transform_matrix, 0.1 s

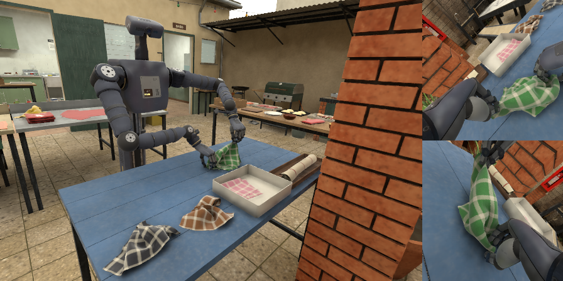R 450 112 16, 7 3 -100, 92 40 7, 23, tips 14 28 124, 21 66 126, 4 66 125, -13 67 121, -27 69 109. L 502 286 128, -1 0 -100, -91 40 0, 0, tips 17 -40 125, 21 -51 126, 5 -47 125, -12 -47 121, -28 -49 109. Base. Camera 1106 -740 529, -57 75 -32, 79 62 4
right matrix: -0.398 0.915 0.067 0.450 0.918 0.396 0.030 0.112 0.001 0.073 -0.997 0.016; gripper: 0.023; thumb: 0.014 0.028 0.124; index: 0.021 0.066 0.126; middle: 0.004 0.066 0.125; ring: -0.013 0.067 0.121; little: -0.027 0.069 0.109
left matrix: -0.404 -0.915 -0.005 0.502 -0.915 0.404 -0.005 0.286 0.006 0.003 -1.000 0.128; gripper: 0.000; thumb: 0.017 -0.040 0.125; index: 0.021 -0.051 0.126; middle: 0.005 -0.047 0.125; ring: -0.012 -0.047 0.121; little: -0.028 -0.049 0.109
base: 0.000 0.000 0.000

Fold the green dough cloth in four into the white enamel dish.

right matrix: -0.396 0.916 0.069 0.450 0.918 0.395 0.027 0.111 -0.002 0.075 -0.997 0.013; gripper: 0.021; thumb: 0.016 0.029 0.125; index: 0.021 0.064 0.126; middle: 0.004 0.064 0.125; ring: -0.013 0.065 0.121; little: -0.027 0.067 0.109
left matrix: -0.404 -0.915 -0.005 0.502 -0.915 0.404 -0.005 0.286 0.007 0.003 -1.000 0.129; thumb: 0.021 -0.081 0.101; index: 0.019 -0.026 0.114; middle: 0.005 -0.037 0.118
